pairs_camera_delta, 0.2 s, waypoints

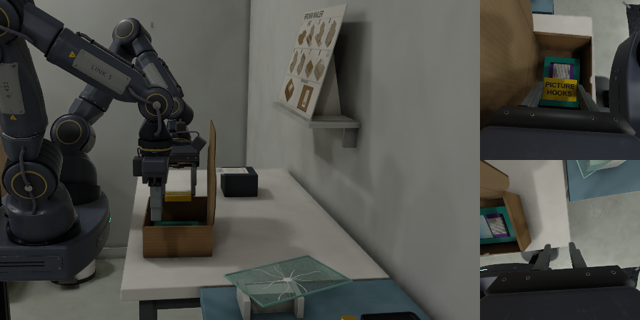R -171 105 1069, -2 98 22, 9 22 -97, 35. L -159 80 1344, 4 94 -34, -99 1 -10, 66. Base. Camera 496, 3 -97 -22

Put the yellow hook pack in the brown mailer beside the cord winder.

R: position x=+0 y=+0 z=+0 | L: position x=-2 y=+13 z=+3 rotation rx=+0.0 ry=-0.2 rz=+0.0 grip=-2 | base forward=+0 left=+0 turn_left=+0.0
